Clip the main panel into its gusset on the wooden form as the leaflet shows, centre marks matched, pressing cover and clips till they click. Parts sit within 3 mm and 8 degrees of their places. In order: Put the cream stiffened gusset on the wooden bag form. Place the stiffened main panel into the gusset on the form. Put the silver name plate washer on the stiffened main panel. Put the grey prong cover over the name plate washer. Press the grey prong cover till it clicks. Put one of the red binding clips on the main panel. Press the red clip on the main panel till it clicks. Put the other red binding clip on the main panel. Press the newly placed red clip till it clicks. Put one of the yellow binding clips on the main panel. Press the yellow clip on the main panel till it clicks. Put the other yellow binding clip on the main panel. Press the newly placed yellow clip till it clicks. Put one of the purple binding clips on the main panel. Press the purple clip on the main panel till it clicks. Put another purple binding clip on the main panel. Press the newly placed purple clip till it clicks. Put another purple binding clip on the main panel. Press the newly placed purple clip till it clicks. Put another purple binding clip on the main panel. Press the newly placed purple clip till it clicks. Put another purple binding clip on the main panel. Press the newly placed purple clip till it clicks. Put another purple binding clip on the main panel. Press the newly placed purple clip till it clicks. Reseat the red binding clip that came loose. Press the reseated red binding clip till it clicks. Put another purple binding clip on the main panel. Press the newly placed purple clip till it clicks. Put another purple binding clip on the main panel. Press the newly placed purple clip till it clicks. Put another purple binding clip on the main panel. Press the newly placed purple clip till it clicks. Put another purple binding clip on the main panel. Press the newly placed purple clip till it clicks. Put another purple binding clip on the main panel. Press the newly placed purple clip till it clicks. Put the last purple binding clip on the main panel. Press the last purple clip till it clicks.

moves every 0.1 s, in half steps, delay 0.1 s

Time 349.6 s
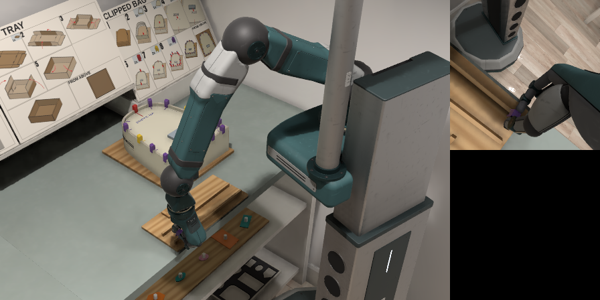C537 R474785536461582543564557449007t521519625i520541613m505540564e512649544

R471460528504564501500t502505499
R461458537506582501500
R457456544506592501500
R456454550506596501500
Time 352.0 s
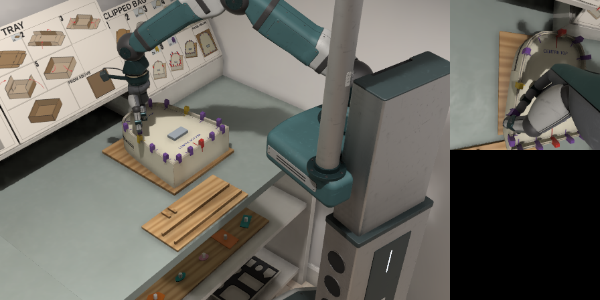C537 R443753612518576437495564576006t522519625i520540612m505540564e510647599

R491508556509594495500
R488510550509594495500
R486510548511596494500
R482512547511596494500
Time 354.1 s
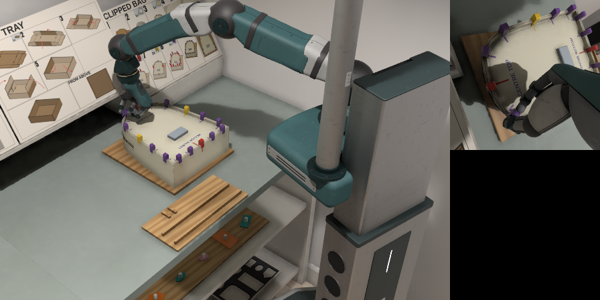C537 R429765644452587507585549481007t522519625i520540613m505540564e503668609

R498512500
R498510500
R500506500
hold
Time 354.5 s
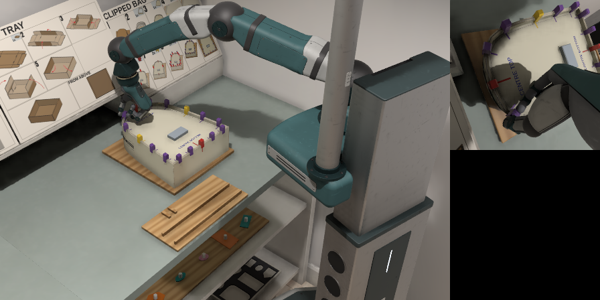C537 R429767644452587507585549481007t522519625i520540613m505540564e502670609

hold
Rt501492500i500497499
Rt503490500
Rt504490499i500497499
R500500500t501491499
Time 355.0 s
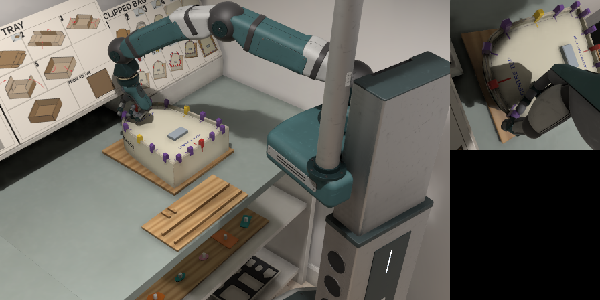C537 R429767644452587507585549481011t523513625i520538612m505540564e502670609

Rt498496500i500501500
Rt496500500i500501500
hold
Rt498502500
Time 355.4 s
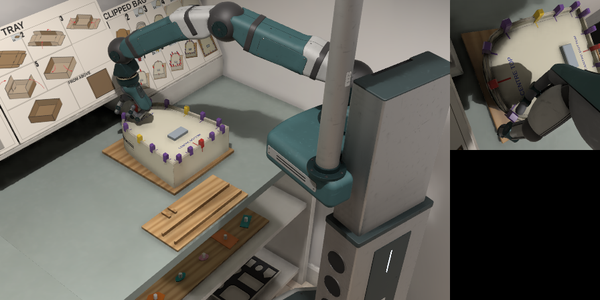C537 R429767644452587507585549481018t523507624i520538612m505540564e502670609

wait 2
R502488500t499501500
R504476499500496500500
R492472499499478504500
R478476501497454508500
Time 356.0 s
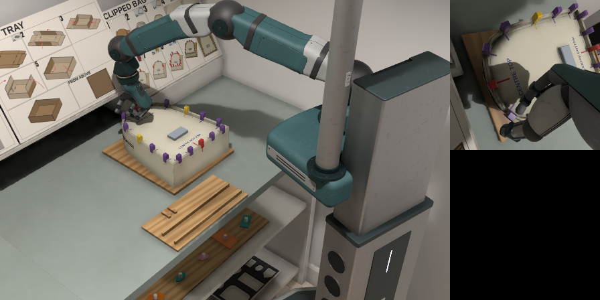C537 R429766644452587507585549481016t521508624i520538612m505540564e503668609

R466486500498430512500
R460494501498416514500
R460496499500410514500
R464498501500414512500
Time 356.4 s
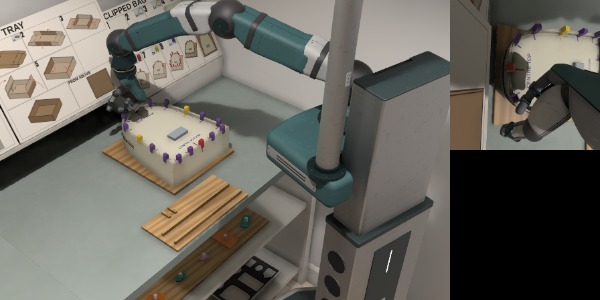C537 R424762643447584486583554512016t521508624i520538612m505540564e503669609

R474500499501428510500
R484502500503446508500
R494508499503470506500
R498518500
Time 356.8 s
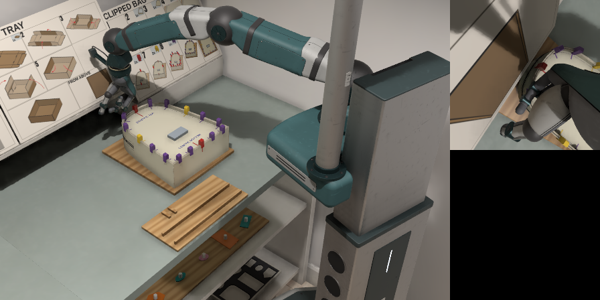C537 R417761642459580457557560556016t521508624i520538612m505540564e502673610

R500520500500498500500
R500518500
R502516498
R504520497m501500501
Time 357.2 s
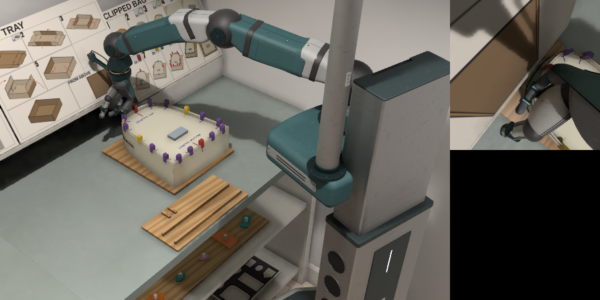C537 R417765642460580455553560559016t521508624i520538612m505540563e502675611

R502524498m501501503
R500526498m501503505
R499524496m501504507
hold
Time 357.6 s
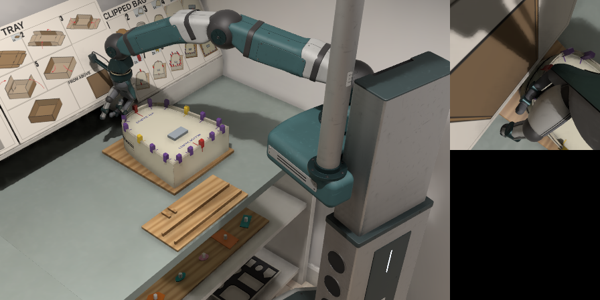C537 R418766642460580455553560560015t521508624i520538612m506539561e501676611

Rm499504506
Rm498504506
hold
R499520496m498504506
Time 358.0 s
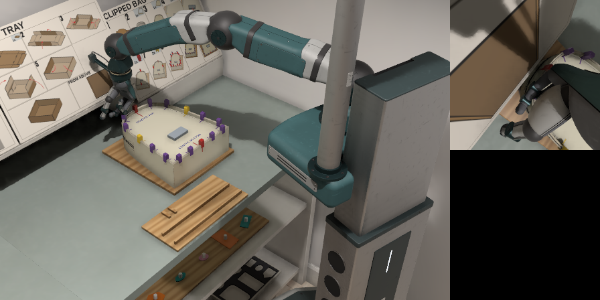C537 R418765642460580455553560560015t521508624i520538612m505539561e501677611

R499514496m499504507
R499508496m500504507
R500502498m502504507
R500498500m503504507
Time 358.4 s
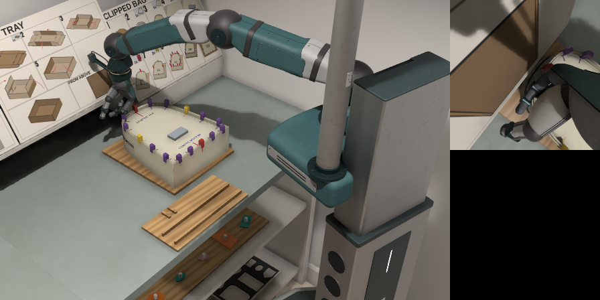C537 R417765642460580455554560559016t521508624i520538612m504541564e501676611

R502490500m503503505
R506472499m503500502
R510452497m502497497
R528442486m499497495
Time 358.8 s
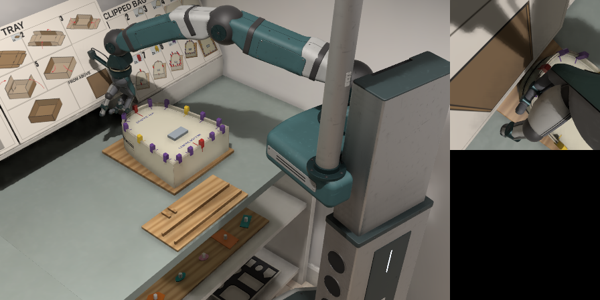C537 R418761642460580455554560559017t521508624i520538612m508543569e502673610

R549448477m498498496
R549462477
R536476485m499500499
R517492492
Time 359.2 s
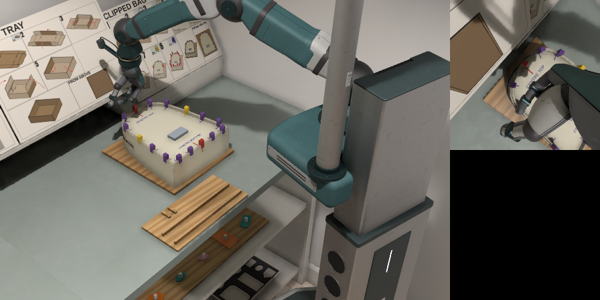C537 R427751637459580455553560559016t521508624i520538612m506540564e508656608

R506498497
hold
hold
R510494497t494507500i499520510m500503510
R519484491t494505500i496542514
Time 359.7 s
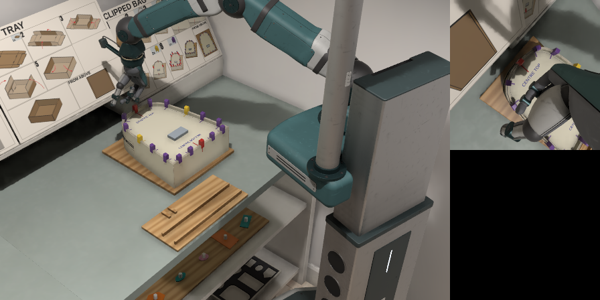C537 R428750637460580455553560559016t521508624i520538612m506540564e509653607

R538468483i496538511
R557454474i496523503
R574442466i498507500
R586438461
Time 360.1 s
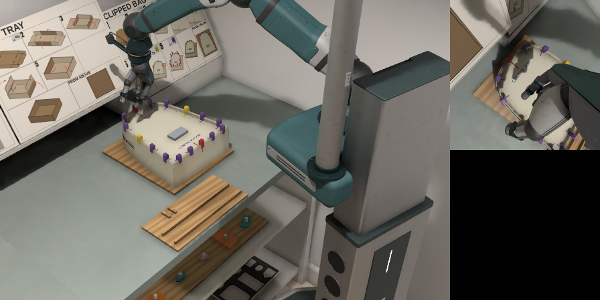C537 R435745633460580455553560559033t515513624i516579625m506543574e515643604

R593440458
R595446457
R590454460
R578464466
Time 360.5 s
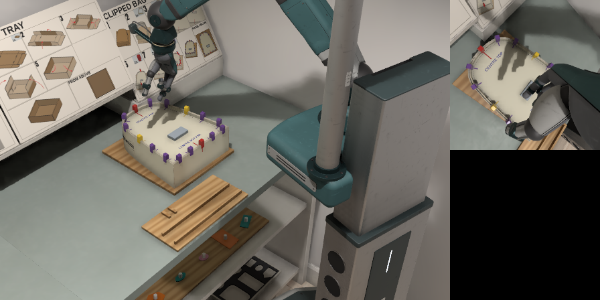C537 R451734626459580456553560559034t515513624i515580625m506543574e530626597

R555478475
R534488483
R515494492
hold
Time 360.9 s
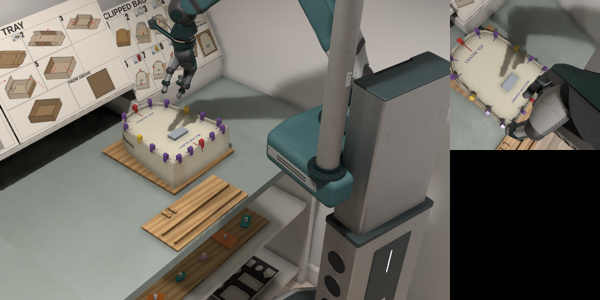C537 R466727619459580455553560559034t515513624i515580625m506543574e541618592

hold
hold
hold
hold
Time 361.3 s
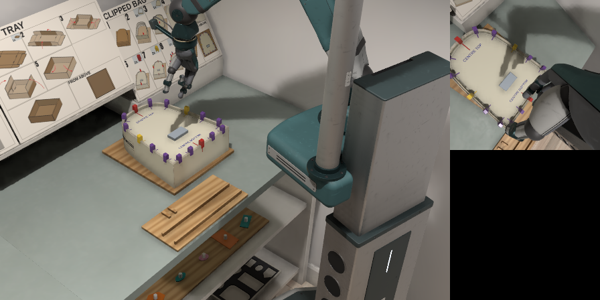C537 R466727619460580455553560559034t515513624i515580625m506543574e542618592

hold
hold
hold
hold
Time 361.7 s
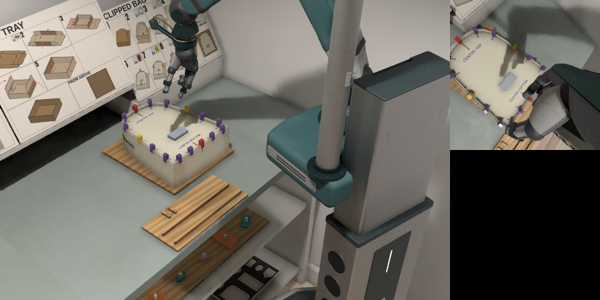C537 R466727619460580455554560559034t515513624i515580625m506543574e542618592

hold
hold
hold
hold
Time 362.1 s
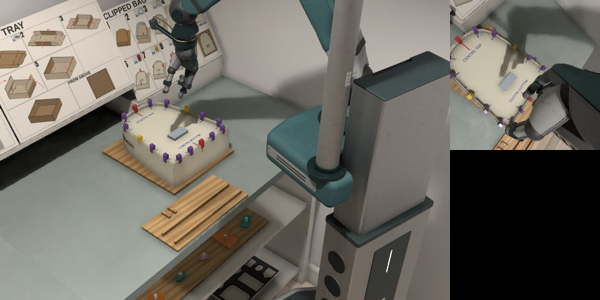C537 R466727619460580455554560559034t515513624i515580625m506543574e542618592

done
